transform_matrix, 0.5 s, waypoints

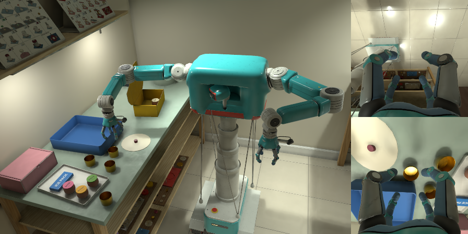R 406 -563 141, 0 0 -100, 78 -63 0, 68, tips 0 -41 123, 40 0 123, 0 40 123, -40 0 123. L 432 268 171, -1 0 -100, 72 69 0, 68, tips 0 41 123, 41 0 123, 0 -40 123, -40 0 123. Base. Camera 1573 312 1084, -79 -33 -52, -34 94 -8
right matrix: 0.629 0.777 -0.003 0.406 0.777 -0.629 0.001 -0.563 -0.001 -0.003 -1.000 0.141; gripper: 0.068; thumb: 0.000 -0.041 0.123; index: 0.040 0.000 0.123; middle: 0.000 0.040 0.123; ring: -0.040 0.000 0.123
left matrix: -0.691 0.723 -0.007 0.432 0.723 0.691 0.002 0.268 0.006 -0.003 -1.000 0.171; gripper: 0.068; thumb: 0.000 0.041 0.123; index: 0.041 0.000 0.123; middle: 0.000 -0.040 0.123; ring: -0.040 0.000 0.123
base: 0.000 0.000 0.000

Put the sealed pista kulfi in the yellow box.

right matrix: 0.621 0.784 0.004 0.406 0.784 -0.621 0.006 -0.563 0.007 0.000 -1.000 0.142; index: 0.041 0.000 0.123
left matrix: -0.697 0.717 -0.004 0.432 0.717 0.697 0.001 0.268 0.003 -0.002 -1.000 0.171; index: 0.042 0.000 0.122; ring: -0.041 0.000 0.123
base: 0.141 0.000 0.000
